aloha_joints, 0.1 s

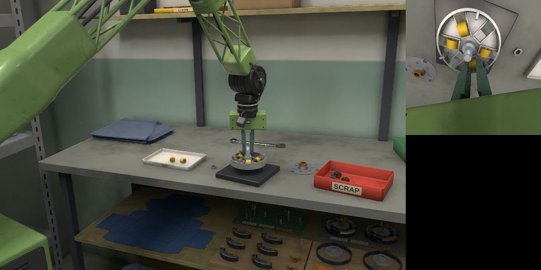R joints 6 51 94 0 35 -38, 919 -89 59, -1 0 -100, -53 85 0, 13. Torso joints 725. Base. Camera -145 -722 511, 76 58 -30, 60 -80 -4
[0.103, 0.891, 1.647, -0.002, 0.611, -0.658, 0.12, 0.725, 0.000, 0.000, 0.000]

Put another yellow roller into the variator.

[0.103, 0.898, 1.648, -0.002, 0.603, -0.658, 0.00, 0.725, 0.000, 0.000, 0.000]
